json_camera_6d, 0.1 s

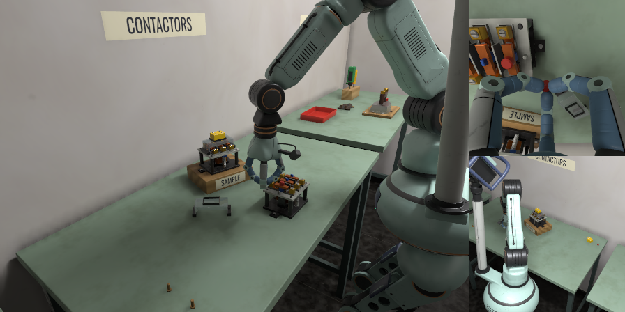R 82 81 828, 1 91 40, -92 17 -35, 9, tips 0 -13 132, 10 5 132, -11 6 132. Base. Camera 512, -3 -91 -41
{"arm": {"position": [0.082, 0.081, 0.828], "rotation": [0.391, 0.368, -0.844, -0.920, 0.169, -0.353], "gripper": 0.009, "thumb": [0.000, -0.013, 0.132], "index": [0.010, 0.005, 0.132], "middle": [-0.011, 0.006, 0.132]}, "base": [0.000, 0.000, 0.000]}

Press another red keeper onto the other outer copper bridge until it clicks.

{"arm": {"position": [0.124, 0.045, 0.848], "rotation": [0.391, 0.368, -0.844, -0.920, 0.178, -0.349], "gripper": 0.000, "thumb": [0.000, -0.008, 0.128], "index": [0.003, 0.001, 0.126], "middle": [-0.003, 0.003, 0.126]}, "base": [0.000, 0.000, 0.000]}
